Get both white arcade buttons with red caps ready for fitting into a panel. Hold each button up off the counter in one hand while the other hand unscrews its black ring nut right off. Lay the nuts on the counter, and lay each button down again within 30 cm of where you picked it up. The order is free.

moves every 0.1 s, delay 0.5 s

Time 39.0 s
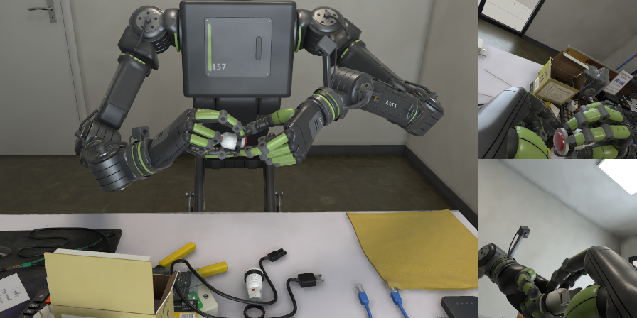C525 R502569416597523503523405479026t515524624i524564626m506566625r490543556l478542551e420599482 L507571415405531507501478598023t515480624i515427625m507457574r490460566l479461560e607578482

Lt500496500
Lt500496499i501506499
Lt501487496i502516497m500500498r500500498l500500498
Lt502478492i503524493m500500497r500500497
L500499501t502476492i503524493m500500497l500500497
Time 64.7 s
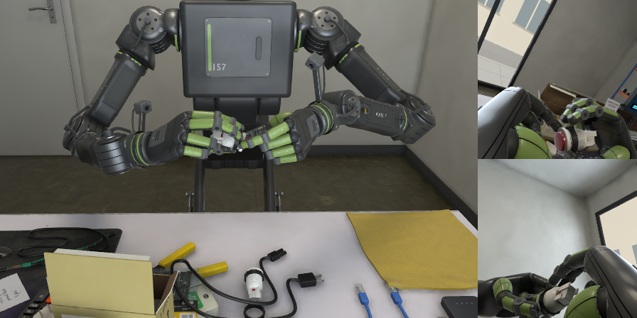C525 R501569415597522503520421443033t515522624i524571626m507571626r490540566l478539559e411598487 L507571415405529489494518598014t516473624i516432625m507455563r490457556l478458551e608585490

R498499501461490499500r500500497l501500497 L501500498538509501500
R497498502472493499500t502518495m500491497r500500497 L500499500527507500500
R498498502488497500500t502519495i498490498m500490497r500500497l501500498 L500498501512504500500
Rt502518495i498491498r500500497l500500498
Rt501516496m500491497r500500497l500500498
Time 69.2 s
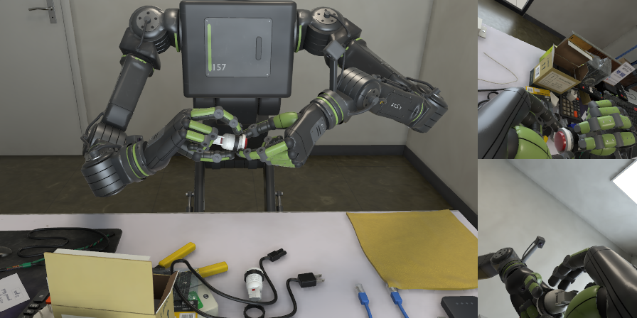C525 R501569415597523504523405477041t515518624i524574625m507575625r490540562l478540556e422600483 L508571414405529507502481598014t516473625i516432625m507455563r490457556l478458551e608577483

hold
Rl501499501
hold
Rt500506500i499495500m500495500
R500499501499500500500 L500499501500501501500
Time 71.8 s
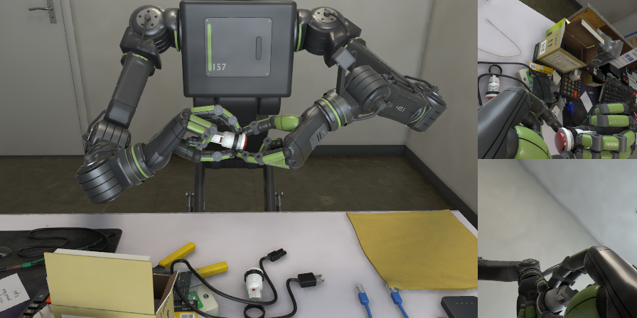C525 R500569415597522503521404517030t515524624i524569625m506571626r491540559l479540553e428597476 L508571414405519526512445583014t516473624i516432625m507455563r490457556l478458551e605573477

R501498501534508500500r500500502l500500502 L499498505466492500500
R500499501524506500500r500500502l500500502 L499499503476494500500
R499499501511503500500 L499500501489497500500
Rr500500502l500500501 L500500500
Rr499500502l501499502
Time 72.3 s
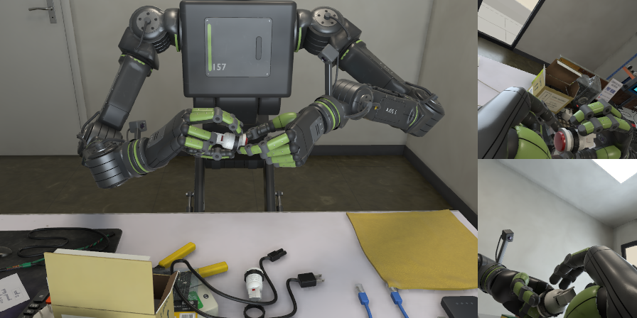C525 R501569415597523504522413456042t515518625i524575625m506575626r491540562l478540556e415600487 L508571415404528496498504600014t515473624i516432625m507455563r490457556l478458551e608584489

hold
R501499501499500500500t500505500i500495500m500495500r500500501 L500499501501500501500
R501499501498500500500 L500498501502501501500t504475492
R500499501495499500500t500505500i500495500m500495500 L500499501505501501500
R499499501490498500500t500505500i500496500m500495500 L500499500509502501500
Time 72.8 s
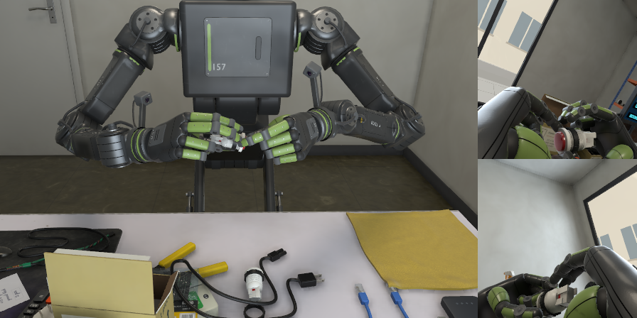C525 R501569415597522504519430431042t515518625i524575625m506575626r491540565l478540558e407596488 L507571415405526482491533594014t515473624i516432625m507455563r490457556l478458551e604592494

R499499501481496500500t500503499i500499500m500497499 L500498499519505501500
R499500501469493500500t500510498i499497499m500495498r500501498l500500498e535514491 L501499497531507501500
R499500501462491499500t501517495i499492498m500493497r500500497l500500497 L501500497538508500500
R499500501460490499500t502519495i499490498m500491497r500500497l501500497 L502500496540509500500
R498498501461491499500t502519494i499488497m500490496r500500497l501501497 L501500497538509500500
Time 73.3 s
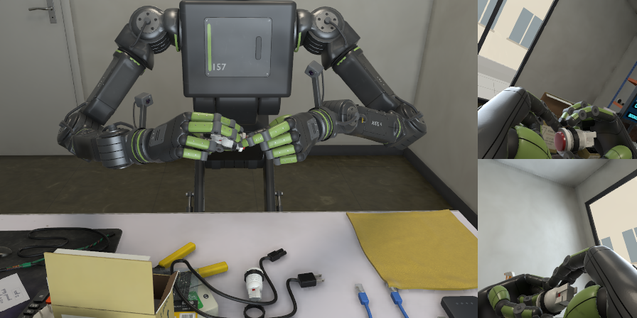C525 R501569415597522503519426435032t515523625i524569625m506571626r490540566l479539560e410598488 L507571415404525485492527596014t516473624i516432625m507455563r490457556l478458551e605590493

R497498502466492499500t502519495m500489496r500500497 L500500498534509500500
R497498503476494499500t502518495i499490497m500490497r500500497l500500498 L501499500525506500500
R498498502489497500500t502517496i499491498m500492498r500500497l500500498 L501499501511503500500
Rt502515496i499492498m500493498l500500498
R499499502t502512497i498494499m500494498r500501497l500501498 L502499500500500499500
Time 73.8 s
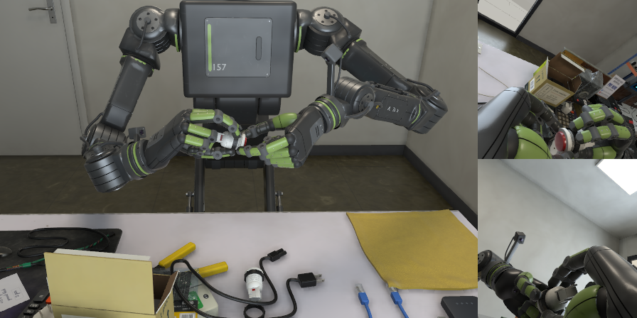C525 R501569415597523503523403494026t515527624i524568625m506568625r490540563l479539557e426599479 L507571414404522514506465594014t516473625i516433625m507455563r490457556l478458551e608573480

Rt501510498i499495499m500495498l500501498
R499500501500500500500t501508498i499496499m500496498r499501498 L501500500
Rt501507499m500497499r499501499l500501499
Rt501506499i499496499r499502499
R499499501501500501500t500503500i500498500m500498500r500501500
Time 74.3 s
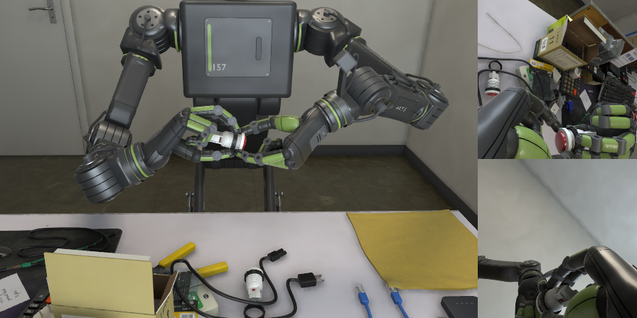C525 R500569415597522503521405524026t515526624i524568625m506568625r491540559l479540553e429596474 L507571415405515528513440579014t516473624i516432625m507455563r490457556l478458551e605571476

R499499501502500501500t500501500i501500500m500499500r501499501l500499500 L501499500498499500500
R499499501505501501500t500498500i500502500m500502500 L501499501494498500500
R500499502511502500500t500496500i500504500m500504500r500499500 L500499502489498500500
R500499502521505500500t500493500i499507500m500507500r500499502l500500501 L500499502480496499500
R500499501532508501500t500495500i500505500r500499504l501499503 L500498503468492499500
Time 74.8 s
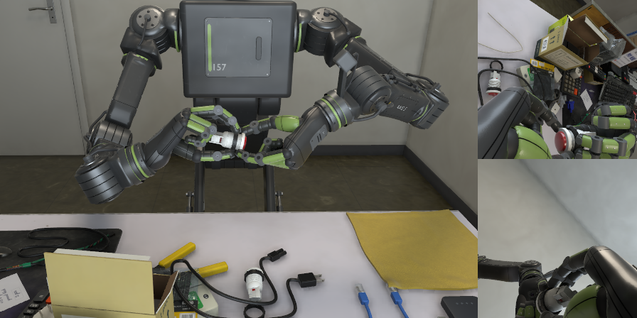C525 R500569415597522503521405524028t515525625i524568625m506568625r490542556l478542551e429596474 L507571415405516528513439578014t516473624i516432625m507455563r490457556l478458551e605571476

R500499501539509501500e479512526 L500498505460490500500
R501498501542510501500r499501505l501499505 L499498507458491500500
R501498501540510501500 L499498506460491500500
R500498501535509501500r500501503l500500503 L498498504464492500500
R500499501525506500500r500500502l500500502 L499500503474494500500
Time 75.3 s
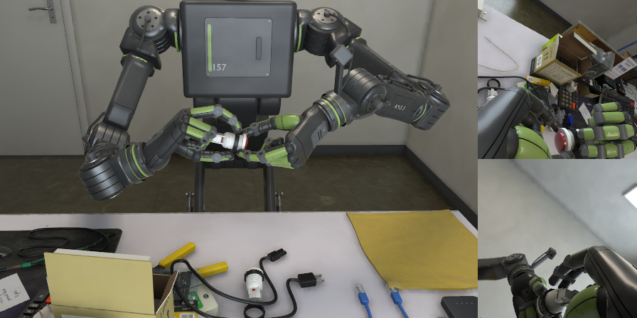C525 R500569415597523504523403492041t515519625i524575626m506575626r491540559l478540553e424600480 L508571414404524514505467594014t516473624i516432625m507455563r490457556l478458551e609574481

R500499501511503499500l500500502
R500499501503501500500r500499501
L500499500500499500500
hold
R500499501
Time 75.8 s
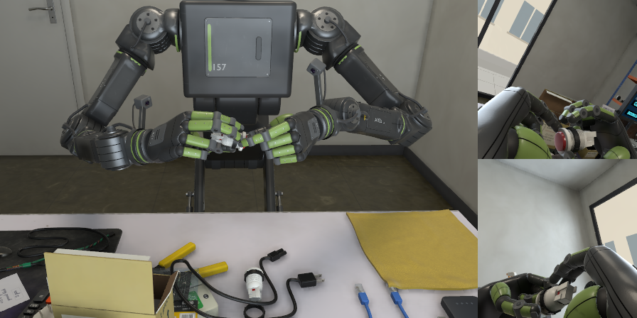C525 R501569415597522504518431430042t515518625i524575626m506576626r490541565l479539558e407596488 L508571415405524482491534594014t516473624i516432625m507455563r490457556l478458551e605591494

R500499501499500500500t500506500i500494500m500494500
R500499500498500500500 L500499500501501500500
R500499500495499500500t500506500i500494500m500494500 L500499500505502500500
R500500501490497500500t500503499i499498500m500497499 L501499500511503500500
R500500502480495500500t500509498i499496499m500495498r500501499l500500499 L501499499520505500500
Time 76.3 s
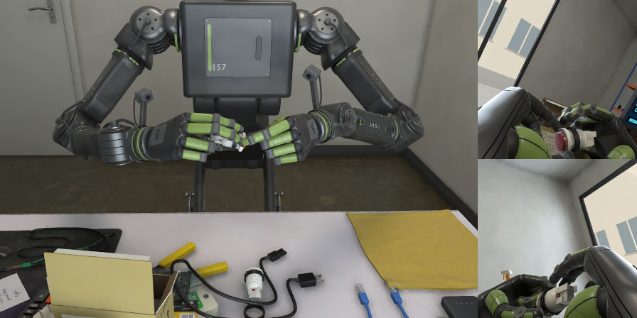C525 R501569415597522503518433428042t515518625i524575626m506576626r490540566l479539559e406595488 L508571415405524480490536593014t516473624i516432625m507455563r490457556l478458551e604593495

R500499501468493499500t501516496i499493498m500492497r500500497l500500497e538517493 L500499498531507501500
R499499501460491499500l501500497 L501500496539509500500
R499500501458490499500t502516496i499492498m500494498r500500497 L501501496543510500500e501463473
R499499501459490499500t502517495i499492498m500493498r500500497l501501498 L501500497542509500500
R498498502462491499500t503517495m500493497l500500498 L500500499537509500500
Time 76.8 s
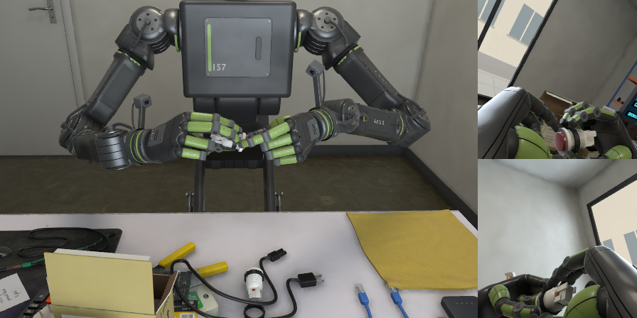C525 R501569415597523503520421442029t515525624i523569625m506569625r490540565l479539559e412599488 L507571415404526489494519598014t516473624i516432625m507455563r490457556l478458551e608586490

R498498503472493499500t503516496i499491498m500492498r500500497l500500498 L500499500527507500500
R498498502487496500500t502511498i499493499m500494499l500500498 L500499500513503500500
Rr500501497l500501498
Rt502512497m500495498l500501498 L501499501500500499500
R499499502500500500500t502511497i499495498m500496498l500501498
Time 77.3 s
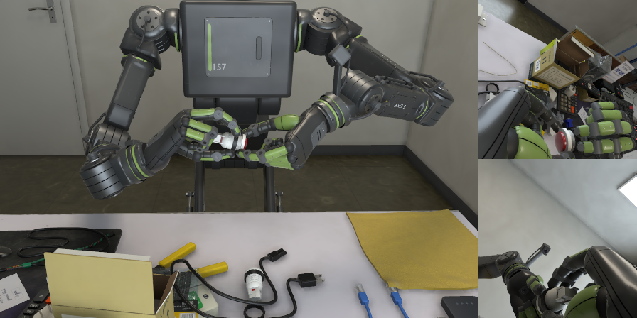C525 R500569415597522503522403515026t515527624i524568625m506568625r490540561l479540555e428598476 L507571414405518524511447584014t516474625i516433625m507455563r490457556l478458551e607570477

Rt501509498i499496499m500497499r499501499 L501499500500500500500
Rt501507498i500497499m500498499l500501499
Ri500496499m500497499r500502499
Rt501504499i500498499m500498499r500501500
R499499501501500500500t500501500i499500500m500499500r500499500l500499500 L500499500498499500500
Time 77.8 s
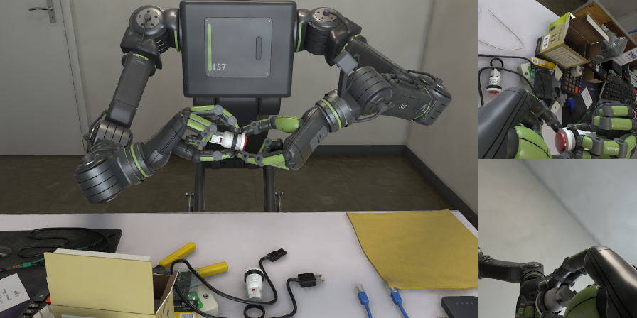C525 R500569415597522503520406527026t515526624i524567625m506568625r490541557l478541552e430595473 L507571415405515529513438577014t516473625i516433625m507455563r490457556l478458551e606569475

R499499501505501501500t500498500i499502500m500502500 L500499500495499500500
R499499501511503501500t500496500i500504500m500504500 L501499501489498499500
R500499501520505501500t500493500i500507500m500507500r500500502l501500501 L501499502479495499500
R501499501533508501500t500495500i500505500r500500502e487515524 L500499504466492499500
R501499502542510501500i500503500r500499506l501499505 L499498506458490500500
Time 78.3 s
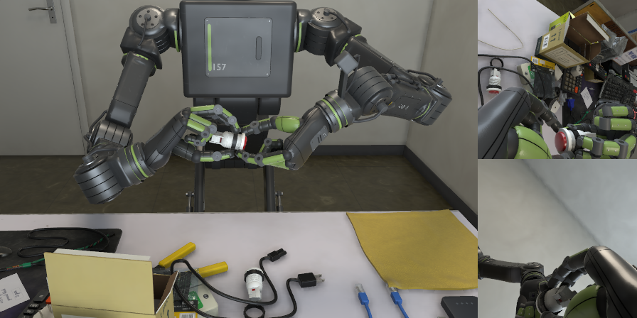C525 R500569415598522504520406527028t515525624i524568625m506568625r490542557l478542551e430596473 L507571414405515528513438577014t516473625i516433625m507455563r490457556l478458551e606569475

R500498502543510501500m501500500r500499504l500499504 L498496507457491500500e498538526
R500498501541510500500 L498497506459491500500
R500498500538510500500r500500502l500500502 L499499504462491500500
R501498500531508501500 L499500503469492500500
R500499501517504500500r500500502l500500502 L500501502483495500500
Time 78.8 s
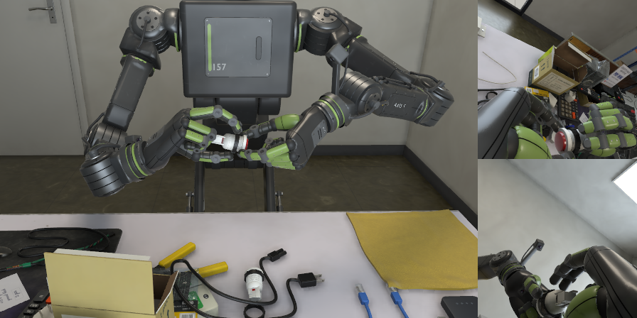C525 R500569415597523504523406477042t515518624i523575625m506576625r490540560l479540553e422601483 L508571414404526507502482598014t516473625i516433625m507455563r490457556l478458551e611573483

Rr500500502l500500502
Rr500500502 L501499500499500501500
L500499500
hold
R500498501l501499501
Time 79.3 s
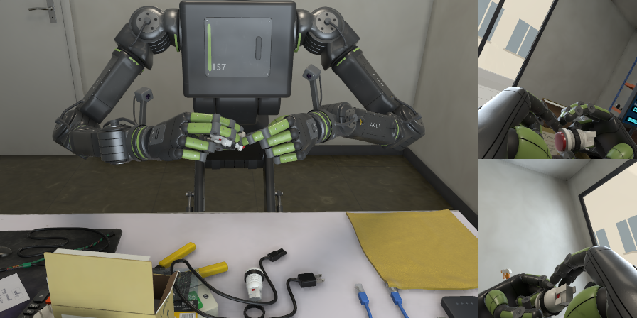C525 R501569415597522503517437425042t515518624i523575625m507575625r490540564l478540557e404593488 L507571415405524478490541591014t516473625i516433625m507455563r490457556l478458551e603594496

Rt500502500i500498500m500498500
Rt500505500i500496500m500495500 L500499501501500500500
R500499501498500500500i500496500 L500499500502501500500
R500499501493499500500t500505500i500496500m500495500 L500499500506502500500
R500500501487497500500t500504500i500496500m500495500 L501499500513503500500
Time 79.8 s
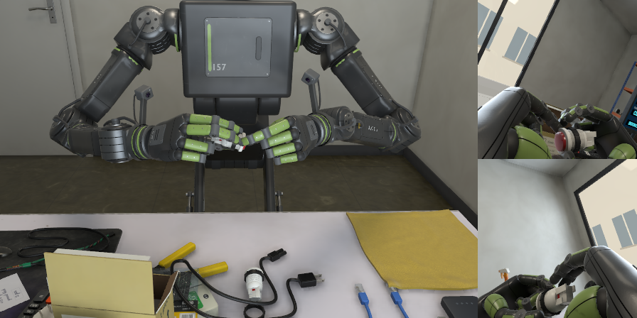C525 R501569415597522504517437424042t515518624i523575625m507575625r490540566l478539559e404594488 L508571415405523478489541590014t516473625i516433625m507455563r490457556l478458551e603594496

R500500501477494500500t501500500i500501500m500499500 L500498499524506500500
R499500501465492499500t501506499i500499500m500498499r500500499l500500499 L500498497535508500500
R499500501459490499500t501513497i500495499m499495498r500500497l500500497e542511485 L501500496541509500500e511456472
R499500501458490499500t501520494i499491497m499491496l501500497 L502501496542509500500t502474491i503522492e497474476
R499499502458490499500i499492498m500490496r500500497 L501500497542510500500e488485477
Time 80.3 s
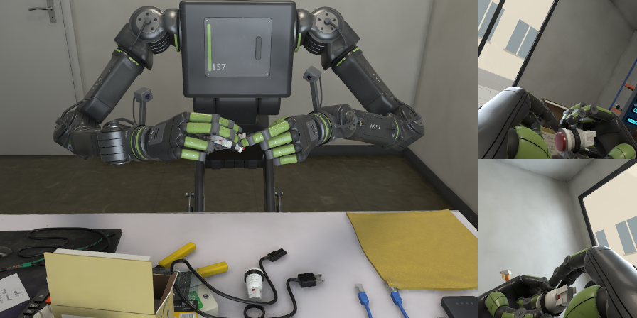C525 R500569415597522503518429432031t515523624i523569625m507569625r490540566l479539560e408597488 L508571415405525483492531595014t516473625i516433625m507455563r490457556l478458551e605590493

R498498502460490499500t502519495i499491498m500488496r500500497l501501497 L500500499540510500500
R498498502466491499500t502515496i499493499m500490497 L500500499534508500500
R498498502480495499500t502513497i499494499m500492498r500500497l500500498 L500500500519505500500
Rt501512497i499495499m500493498r500501497l500500498 L501500501506502500500
Rt500512497l500500498 L501499501
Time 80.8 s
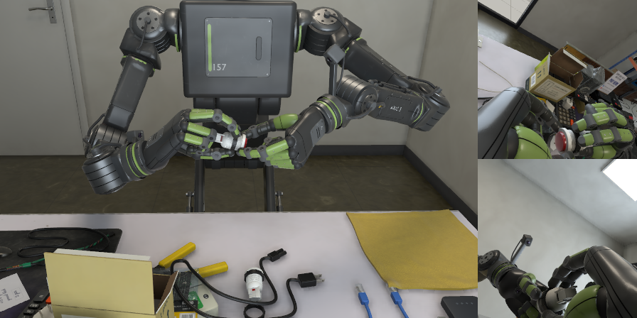C525 R500569415597523503523403500026t515527624i523568624m506568625r490540563l479539557e427600479 L507571414404521518508459591014t516474625i516433625m507455563r490457556l478458551e608573480

Rr500501498l500501498
Rt500509498i500496499m500495498
R499500501501500501500t500503500i500499500m500498500r500500501l500500501 L501501499499499499500
R499500501504501501500t500499500i500501500m500501500 L501500500496499499500
R499499501510502501500t500497500i500504500m500504500 L501500501490498500500
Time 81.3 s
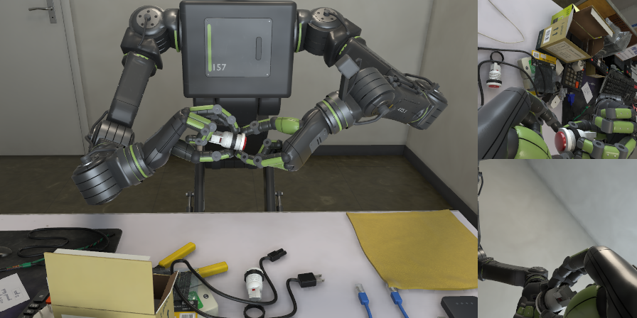C525 R500569415598522503519408534026t516526624i523568625m506568625r490540558l479540553e431595472 L507571415406512532516433572014t516473624i516432625m507455563r490457556l478458551e603571474

R500498501518504500500t501495500i500506500m500506500 L501499502482496500500
R501499501532508501500t500494500i500506500m500506500r500500502l500500502 L500498503468492499500
R501499502544511502500r500498503l500500503 L500498504456489499500
R500498502547511501500t499498500r500498503l500500503e472511531 L498497507452490500500e505530528
R500498501546511500500r500500502l500500503 L498496507454490500500e492544531
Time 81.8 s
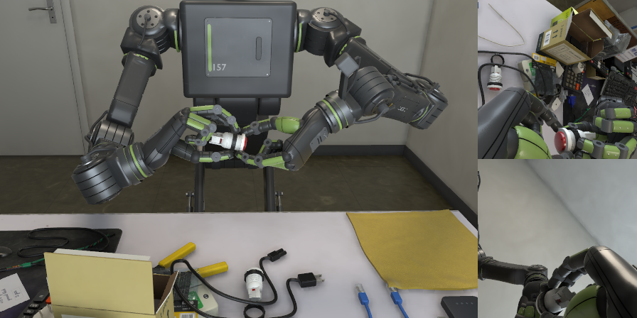C525 R500569415597523504521406526030t515524624i524569625m506570625r491541559l479540553e430596473 L508571414406515529514438577014t516473624i516432625m507455563r490457556l478458551e604571475

R501499500542511501500r500500502 L499498505457490500500e482548531
R501499500537509501500l500500502 L499499504462491500500
R500498501523506500500r500500502 L499500503477494500500
R499498501508503500500r499501503l501499501 L500500501492498501500
hold
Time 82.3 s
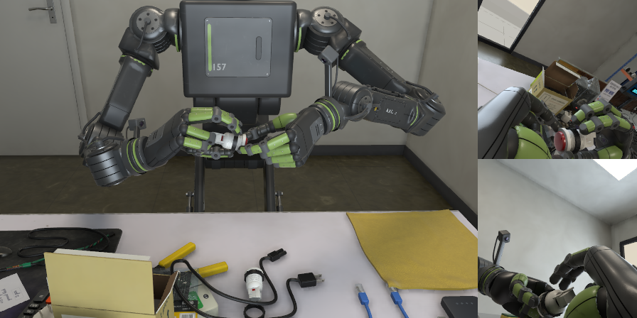C525 R500569415597523504522416451042t515518624i524575625m506576626r491539562l478540557e417601487 L508571415404527495497509600014t516473624i516432625m507455563r490457556l478458551e608584489

R500499500500500500500
Rt500505500i500496500m500495500
R500499502499500500500
R500499502497499500500t500505500i500496500m500495500 L499499501502501500500
R500499501492498500500t500504500i500496500m500495500 L500499500507502500500
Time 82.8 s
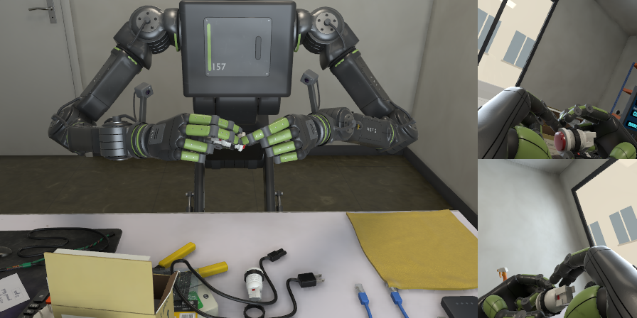C525 R500569415597522503517439422042t515518624i524575625m506576626r490540566l479539559e403593488 L508571415405523477489544589014t516473624i516432625m507455563r490457556l478458551e602596497

R501500501486497500500t500504500i500496500 L500499499514503500500
R500500501474494499500t500504499i500499500m500498499r500500499 L500499499526506501500
R500500501462491499500t501510497i499498499m500496498r500501498l500500498 L500499497538509501500
R499500501457490499500t501517495i499494498m500493497r500500497 L501500496544510500500
R499499501455489499500t501518495i499492498m500491497r500500497l501500497 L501500496545510500500
